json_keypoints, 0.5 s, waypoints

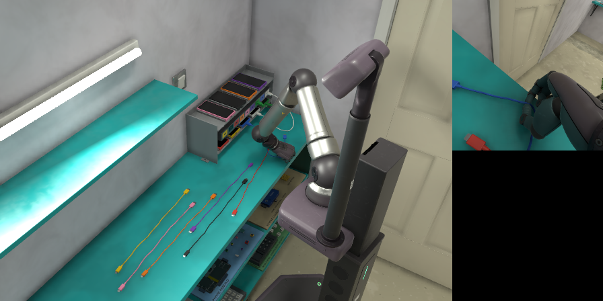R 427 -287 806, 19 -32 -93, -85 -52 0, 0, tips 18 37 106, 19 52 108, 6 44 66, -10 42 59, -21 41 53. Base. Camera -438 1069 2165, 52 -57 -64, -73 -68 1
{"arm": {"points": [404.1, -248.7, 917.0, 435.8, -281.8, 805.7, 418.7, -292.2, 805.7], "thumb": [18.1, 36.8, 106.1], "index": [19.3, 51.7, 107.9], "middle": [6.2, 44.0, 65.5], "ring": [-9.6, 42.0, 58.8], "little": [-21.3, 40.6, 52.9]}, "base": [0.0, 0.0, 0.000]}

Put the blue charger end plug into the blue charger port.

{"arm": {"points": [404.5, -249.2, 917.7, 443.3, -278.0, 806.4, 412.0, -297.1, 806.4], "thumb": [17.2, 24.6, 106.2], "index": [16.7, 69.9, 107.6], "middle": [6.3, 43.7, 74.3], "ring": [-9.5, 40.2, 66.3], "little": [-21.2, 39.1, 58.4]}, "base": [-0.1, -0.2, 0.000]}
